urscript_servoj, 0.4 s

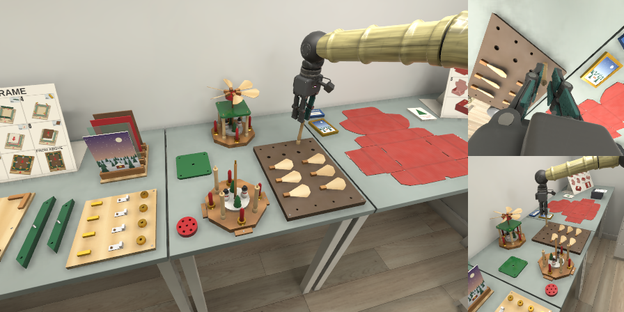R joints 118 22 53 75 -58 -75 -4, 892 -104 142, 0 -1 -100, 71 -70 1, 19. Torso joints 539. Camera 133 14 575, 74 13 -66, 17 -99 0
servoj([2.0627, 0.3753, 0.9326, 1.3148, -1.0057, -1.3062, -0.0777])
rq_move(212)
set_torso([0.539])

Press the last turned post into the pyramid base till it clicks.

servoj([2.0621, 0.3758, 0.9313, 1.3156, -1.0057, -1.3040, -0.0779])
rq_move(250)
